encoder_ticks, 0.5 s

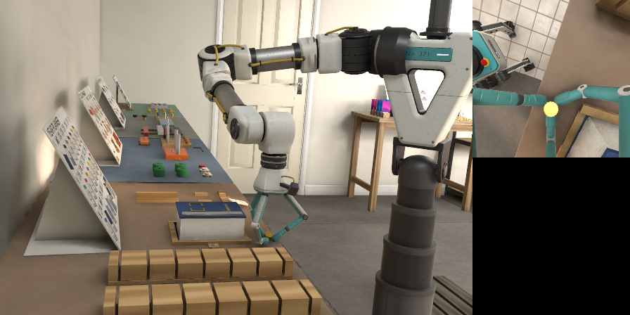R joints 78 59 -103 111 -106 70 -70, 409 -228 778, 0 0 -100, 58 -82 0, 12, tips 0 -13 165, 11 6 166, -11 6 166. Torso joints 369. Base. Camera 1400 330 1222, -82 -54 -19, -56 82 6
2940,2720,880,3305,846,2848,1247,12,0,-13,165,11,6,166,-11,6,166,369,0,0,2048

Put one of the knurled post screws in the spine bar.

2979,2741,905,3341,883,2898,1246,0,0,-10,166,8,5,165,-9,5,166,369,0,0,2048
